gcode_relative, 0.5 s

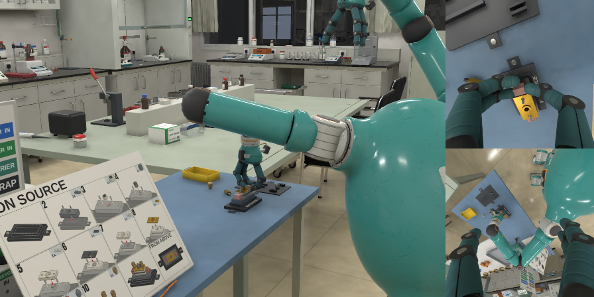R 283 64 507, -3 26 -97, -99 -14 -1, 126, tips 0 -75 146, 12 74 147, -12 74 147. L 421 290 41, 1 0 -100, -95 -30 -1, 9, tips 0 15 130, 12 -8 129, -12 -14 132. Base. Camera -1019 911 567, 91 -33 -24, -35 -94 -1

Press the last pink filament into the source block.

T2 G91 G1 X0.0 Y0.1 Z-5.3 A0.0 B0.0 C0.0 S0.0
